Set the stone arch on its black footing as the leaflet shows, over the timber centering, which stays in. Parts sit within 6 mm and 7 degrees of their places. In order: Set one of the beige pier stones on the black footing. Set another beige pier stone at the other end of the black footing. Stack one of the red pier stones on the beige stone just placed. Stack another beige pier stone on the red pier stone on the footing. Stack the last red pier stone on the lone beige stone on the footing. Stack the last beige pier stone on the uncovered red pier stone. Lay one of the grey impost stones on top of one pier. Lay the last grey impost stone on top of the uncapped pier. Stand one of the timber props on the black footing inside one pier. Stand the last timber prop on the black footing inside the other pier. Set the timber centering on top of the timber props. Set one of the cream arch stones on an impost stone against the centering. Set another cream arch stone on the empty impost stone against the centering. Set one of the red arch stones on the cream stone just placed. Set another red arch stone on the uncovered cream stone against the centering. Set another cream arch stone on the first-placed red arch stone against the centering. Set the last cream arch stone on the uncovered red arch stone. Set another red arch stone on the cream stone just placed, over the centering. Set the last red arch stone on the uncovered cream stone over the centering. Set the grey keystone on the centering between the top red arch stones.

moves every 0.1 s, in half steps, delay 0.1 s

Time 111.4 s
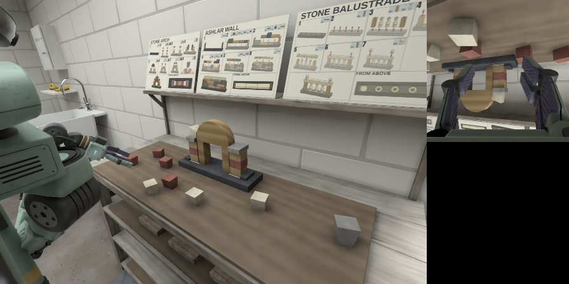C522 R406592431565564541447500585072e342631368

B483470498
B486476499
B491484500
B496493500
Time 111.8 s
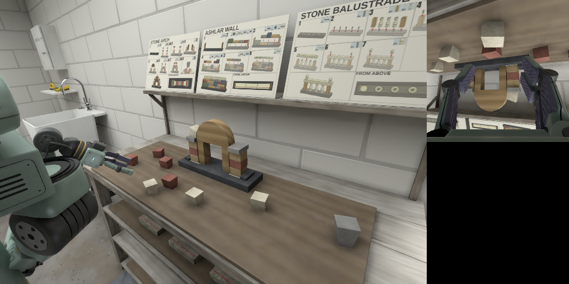C522 R412592417565564541447499585072e347631354

hold
hold
hold
hold
